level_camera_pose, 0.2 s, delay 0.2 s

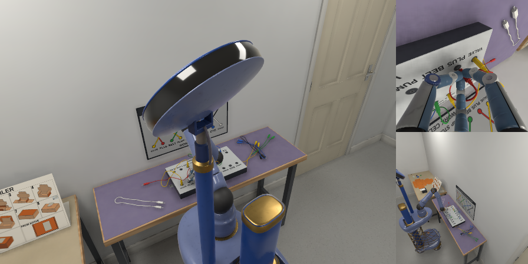R -107 1082 1087, -61 77 19, -75 -64 16, 2, tips 0 -6 143, 10 3 146, -11 3 145. Base. Camera 1157, -3 57 82, 100 6 0
R473770522439577519425436516002t500500500i500500500m500500500 B500500500

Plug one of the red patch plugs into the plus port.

R473771522439577518424436516030t500486503i511511501m490511502
